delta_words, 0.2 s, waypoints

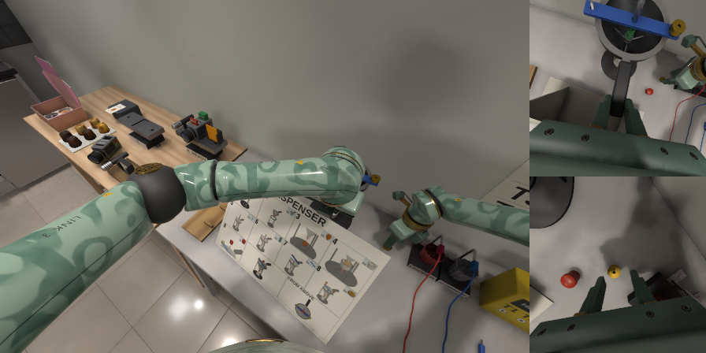R 414 643 315, 0 100 0, 92 0 39, 43. L 164 446 313, 22 91 35, 85 -1 -52, 24. Base. Head 0 47. Camera 1539, 0 73 68, 100 0 0

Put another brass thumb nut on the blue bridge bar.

R left 5 down 15 L right 0 tipright 1 close 5 B500500500 E502500
